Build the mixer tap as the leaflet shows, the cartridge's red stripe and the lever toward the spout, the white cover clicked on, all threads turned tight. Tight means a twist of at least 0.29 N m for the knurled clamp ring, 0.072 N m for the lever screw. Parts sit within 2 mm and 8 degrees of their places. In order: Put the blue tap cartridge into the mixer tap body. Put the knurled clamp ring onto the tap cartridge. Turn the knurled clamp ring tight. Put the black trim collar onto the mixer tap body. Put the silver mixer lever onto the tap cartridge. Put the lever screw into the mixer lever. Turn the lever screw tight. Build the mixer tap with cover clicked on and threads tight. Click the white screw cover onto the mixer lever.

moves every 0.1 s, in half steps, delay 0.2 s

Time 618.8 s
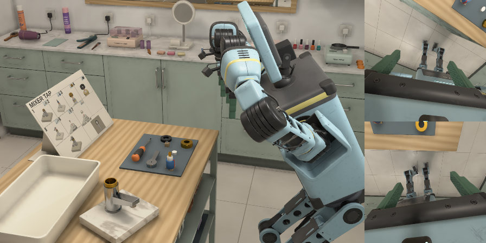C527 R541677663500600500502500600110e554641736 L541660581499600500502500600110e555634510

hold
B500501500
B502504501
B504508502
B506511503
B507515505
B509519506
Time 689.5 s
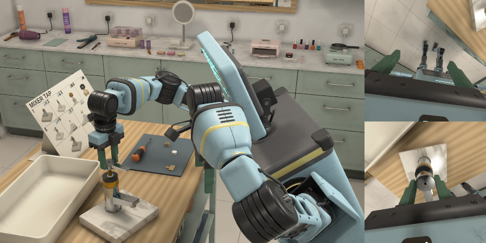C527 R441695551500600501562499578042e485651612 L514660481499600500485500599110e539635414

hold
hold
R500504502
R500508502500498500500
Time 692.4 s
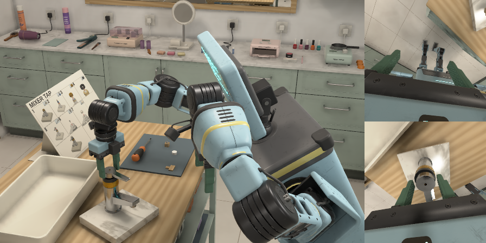C527 R441701551500600501562499578053e485655613 L514660481499600500485500599110e539635414

R508458521500498500500
R517468552500492500500
R528482581500484500500
R534494598500474500500e535506592
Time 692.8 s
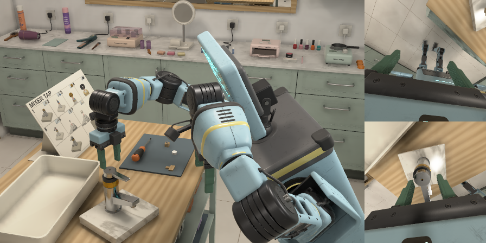C527 R443693557500600501560499580053e487652618 L514660481499600500485500599110e539635414

R536498600500466500500e541510593
R536502600500462500500e545514589
R534504600500462500500
R534506600502462498500
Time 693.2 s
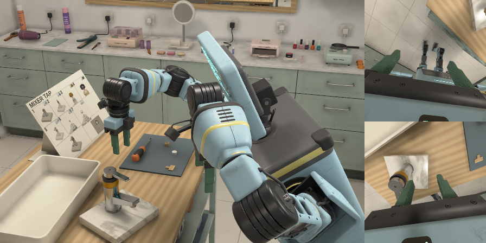C527 R451693578499600500540500592053e496654638 L514660481499600500485500599110e540635414

R534508600502462498500
R536510598500462500500
R536512598500462500500
R534514598502462498500
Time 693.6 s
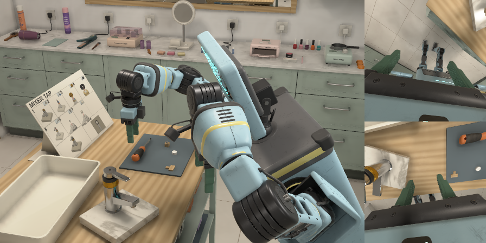C527 R459694600499600500512500599053e508661655 L514660481499600500485500599110e539635414

R534516598502462498500e567528553
R534520598500462500500
R534522598500462500500
R534526596502460500500
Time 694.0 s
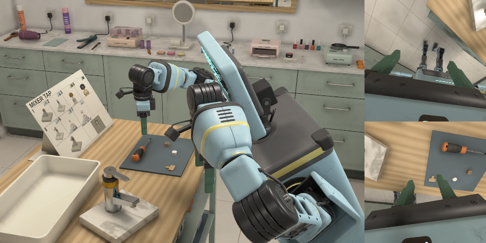C527 R467698621500600500483500599053e523669667 L514660481499600500485500599110e539635414

R534528596502460500500
R532534594500462500500
R533540592500462498500
R531546590502462500500
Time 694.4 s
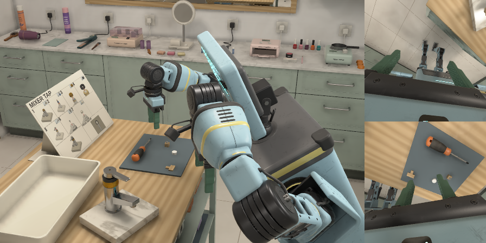C527 R474704642499600500455500589053e538677674 L514660481499600500485500599110e539635414

R529552586502462500500
R526564575502462500500
R500500500500500500500
hold
